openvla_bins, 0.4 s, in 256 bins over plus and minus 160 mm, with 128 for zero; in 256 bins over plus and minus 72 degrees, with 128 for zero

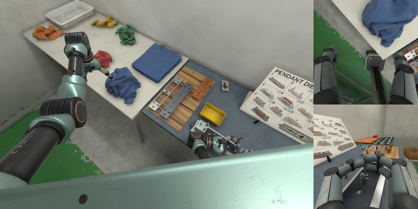R 427 226 701, 98 16 -10, -19 85 -49, 0, tips 0 -10 130, 12 7 131, -12 7 131. L -319 -135 759, 0 50 86, 99 -12 7, 126, tips 0 75 145, 12 -74 147, -12 -74 147. Base. Camera 807, 0 -50 -87

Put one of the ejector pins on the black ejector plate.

128 129 129 128 128 128 0 128 128 128 128 128 128 128 128 128 128 128 128 128 128 128 255 128 128 128 128 128 128 128 128 128 128 128 128
